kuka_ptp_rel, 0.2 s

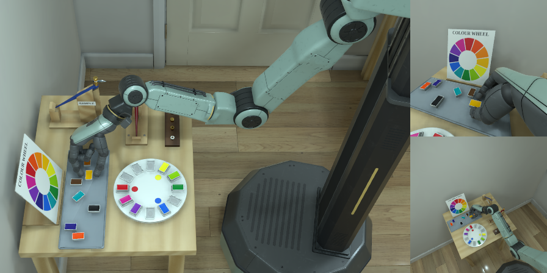R joints -16 24 89 25 -71 17, 679 307 23, -11 54 -83, 98 20 0, 12, tips 20 34 149, 21 78 150, 8 53 89, -13 48 80. Torso joints 550. Camera 279 1141 1460, 6 -58 -81, -98 -18 6

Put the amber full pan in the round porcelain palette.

PTP_REL {A1 0.00, A2 -0.02, A3 0.06, A4 -0.01, A5 -0.03, A6 0.02}
GRIP(8.6)
SET_thumb({thumb_x -0.3, thumb_y 4.2, thumb_z -0.2})
SET_index({index_x 0.2, index_y -2.3, index_z -0.1})
